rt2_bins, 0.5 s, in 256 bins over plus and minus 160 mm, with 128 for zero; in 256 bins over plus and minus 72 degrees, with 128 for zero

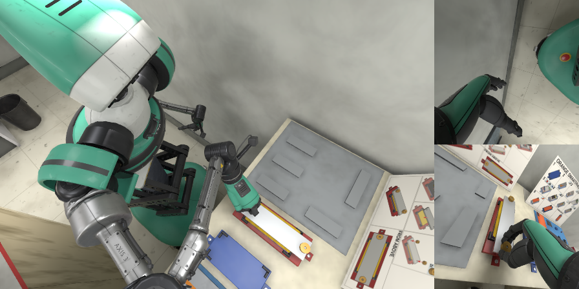R 429 -153 912, 1 0 -100, 71 -71 1, 17, tips 17 31 124, 23 61 124, 6 66 125, -10 43 56, -22 42 51. L 97 308 604, -80 -2 -60, -51 -51 70, 96, tips 15 12 123, 21 -106 124, 4 -106 125, -13 -107 122, -28 -104 102. Base. Camera 385 -340 1574, -10 50 -86, 99 13 -4

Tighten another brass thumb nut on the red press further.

0 128 128 128 128 128 95 255 128 128 128 128 128 128 128 128 128 128 128 128 128 128 128 128 128 128 128 128 128 0 128 128 128 128 128 128 128 128 128 128 128 128 128 128 128 128 128 128
